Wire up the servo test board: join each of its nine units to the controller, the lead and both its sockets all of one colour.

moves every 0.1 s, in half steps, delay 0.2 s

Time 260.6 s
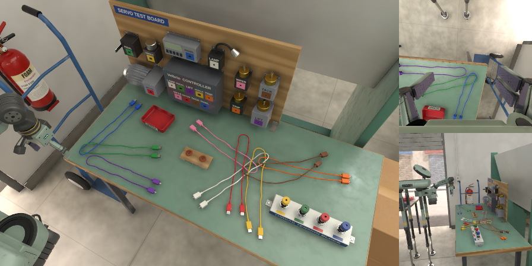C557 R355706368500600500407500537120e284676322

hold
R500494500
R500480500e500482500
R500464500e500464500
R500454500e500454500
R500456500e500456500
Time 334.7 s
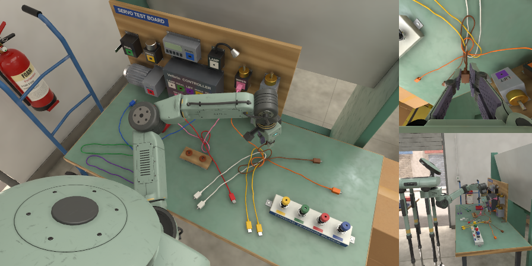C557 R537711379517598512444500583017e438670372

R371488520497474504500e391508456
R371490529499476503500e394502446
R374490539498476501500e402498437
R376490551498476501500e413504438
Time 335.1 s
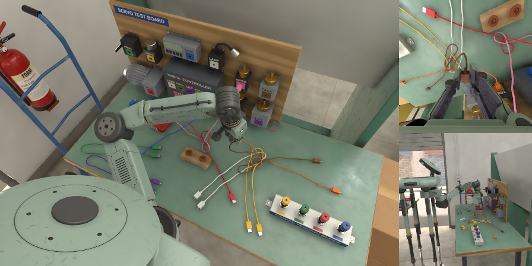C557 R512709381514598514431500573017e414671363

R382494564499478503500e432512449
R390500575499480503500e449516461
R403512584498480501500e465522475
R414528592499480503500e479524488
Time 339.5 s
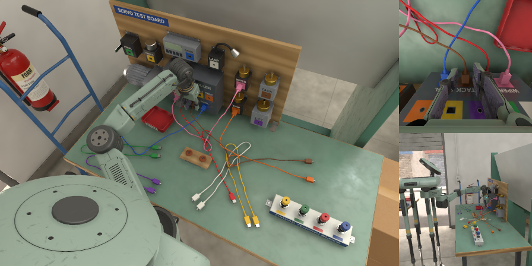C557 R476729437508598516410500543032e409686364

R500408437498518501500e483450475
R518406428498522501500e493454481
R545422424496526502500e508462494
R569448423496528502500e521470505
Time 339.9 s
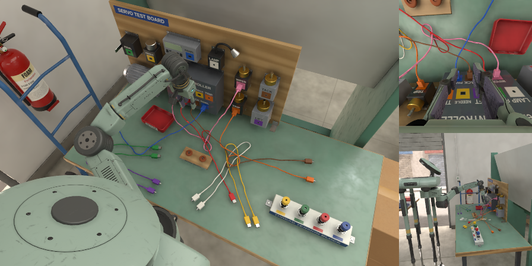C557 R476710424509598515416500553032e405676358

R590470426496532502500e533480517
R599490430496534502500e545490527
R607502433496538502500e555496533
R612510437498540501500e565496537
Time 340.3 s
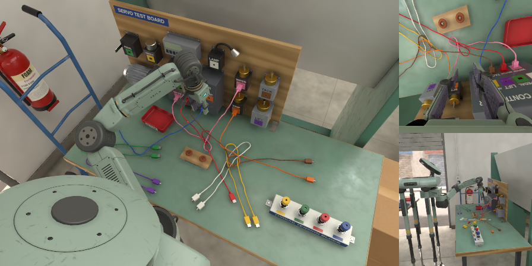C557 R496702406511599511433499574032e411672361

R611514440498540501500e570500537
R611516440498540501500e579502537
R614516441498540501500e587504535
R612514442498540501500e591504530
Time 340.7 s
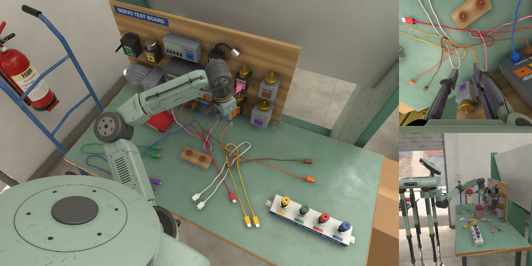C557 R518705394512599507454499589032e427671369

R612514442498542501500e598502525
R610514443499540503500e604502520
R612516442499540503500e607504513
R611518444500538500500e606506507
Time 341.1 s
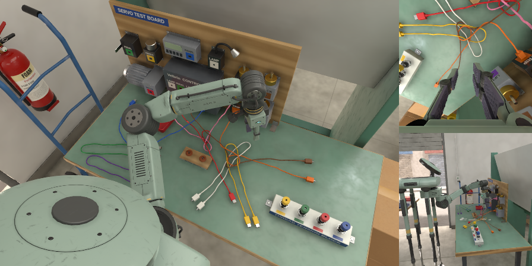C557 R542708382511599502484500599032e448671375

R609520445500534500500e607508500
R608526444500532500500e608510493
R606538444500532500500e606518487
R602550449500528500500e599526484
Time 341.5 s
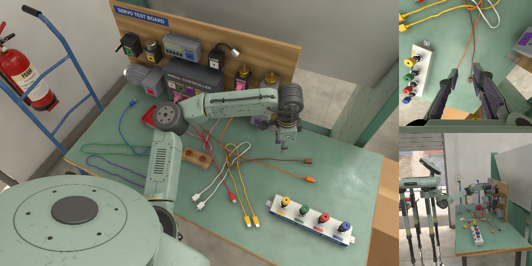C557 R566712369509600499510500599032e472673375

R588566456502524499500e586532484
R570582465502520499500e563540488
R544580480502514499500e538540495
R521568492e514534502
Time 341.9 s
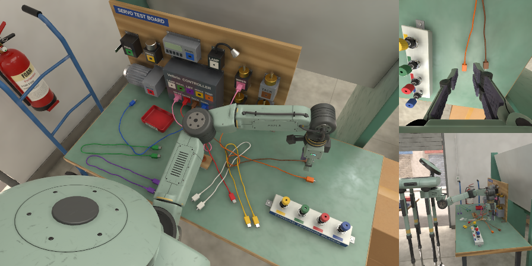C557 R586729358508600497531500595032e492680371

R506546499
R501520502
hold
hold
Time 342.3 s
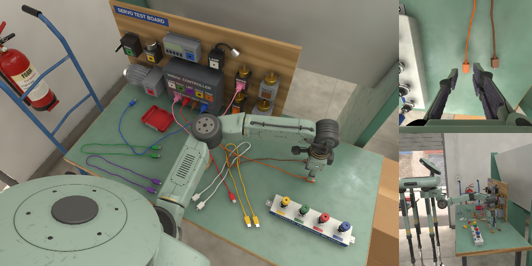C557 R588737358508600498532500595032e494685371

hold
R498518501498502501500
R498536501
R499544503
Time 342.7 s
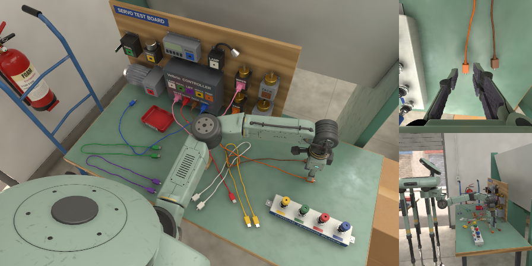C557 R588738358508600497532500595032e494686372

R500540500
R500532500
R500522500e498504501
R500510500
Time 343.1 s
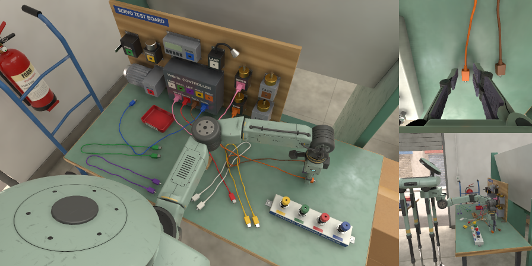C557 R588746358508600497533500594032e494691372

R500502500
hold
R500500500500500500468
hold
hold
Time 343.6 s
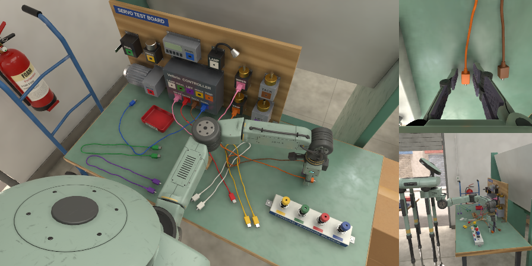C557 R588748358508600497533500595032e493691372

hold
hold
hold
hold
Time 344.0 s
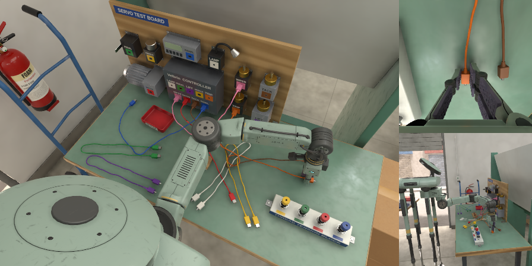C557 R588748358508600497533500595018e493690372

hold
hold
hold
R495474503
R486446503500498500500
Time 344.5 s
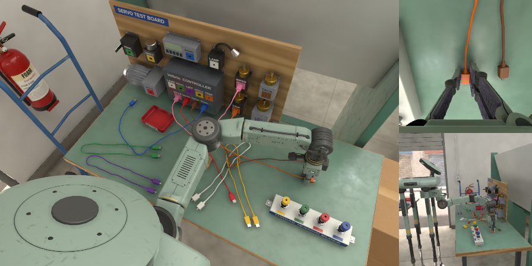C557 R588748358508600497533500595017e493690372

R466422504500492500500
R445412507500484500500e449450510
R423414512500476500500e424448514
R406420514500472500500e412454513
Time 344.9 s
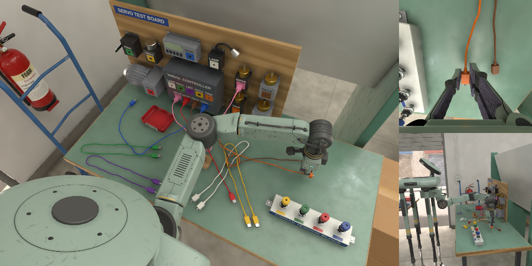C557 R581733359509600498527500596017e487683374

R394430517498468501500e400460510
R393440518497464504500e402466505
R389448520499462503500e396470498
R383454521499458503500e388472491
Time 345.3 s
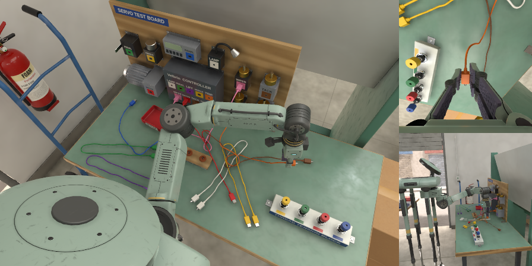C557 R559717363509600500503500600017e466674376

R381462522498456501500e387478485
R381466526498456501500e388482478
R378474530499456503500e386488470
R381480535499456503500e393494464
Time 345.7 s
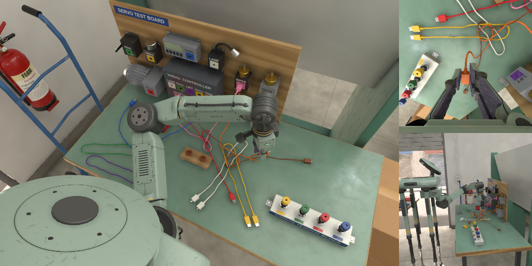C557 R534708368509600503471500596017e440669373

R385486542498456501500e397500460
R386492548498456501500e402504455
R387498561499456503500e412508454
R397502572499458503500e430510459
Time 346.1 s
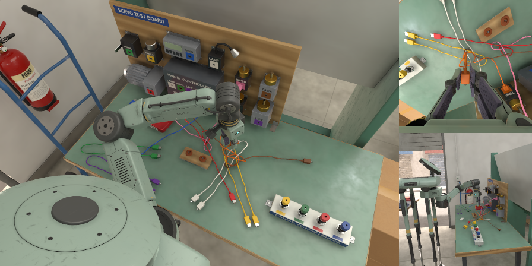C557 R508705376508600505442501581017e417669364

R409508586499460503500e446512469
R421514596501464502500e465512479
R442526603501468502500e487514496
R460536612503470501500e505518511
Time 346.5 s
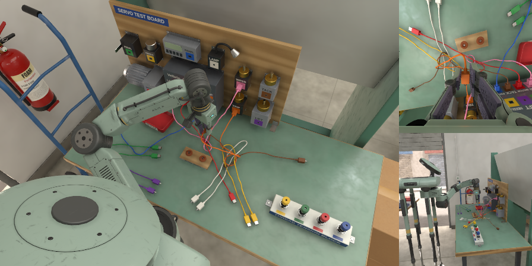C557 R488706394505600506421501561017e405672357

R491538607503478501500e530516528
R514538600503484501500e546516538
R528526578503492501500e548508534
R527514558e543504528
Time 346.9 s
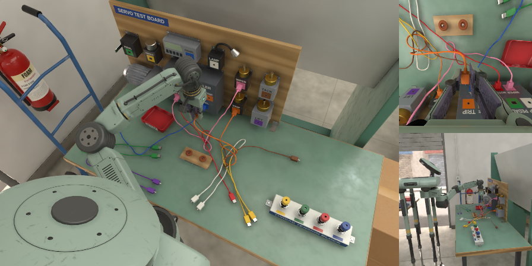C557 R485715419504600506411500545017e410676362

R517504529e522502513
R509502509502500499500
R503500501
hold
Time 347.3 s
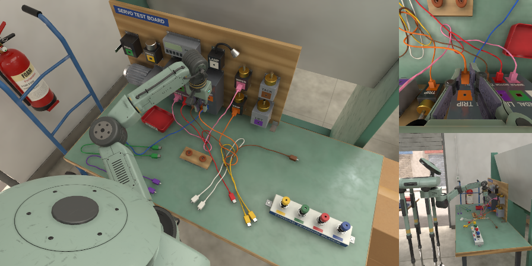C557 R488716424504600507410500544017e416676366

R501500502
R508498512
R514498524
R515498526
R511500521
